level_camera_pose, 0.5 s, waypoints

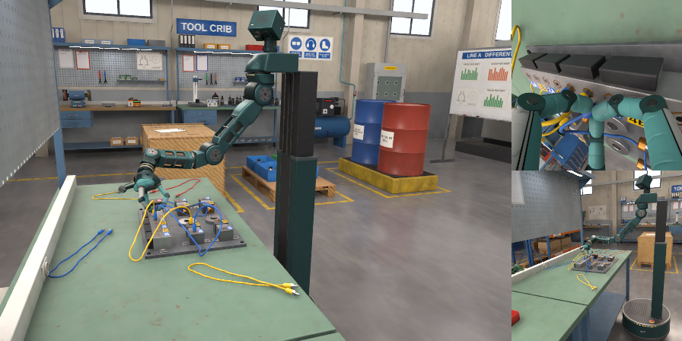R -357 496 1346, 36 81 -47, 40 33 86, 6, tips 0 -14 138, 3 2 131, -13 8 138. Base. Camera 1414, 1 24 97, 100 -2 0
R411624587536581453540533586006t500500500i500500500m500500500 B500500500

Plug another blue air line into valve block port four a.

R409624588532585457538530588000t500504497i501500501m505499497
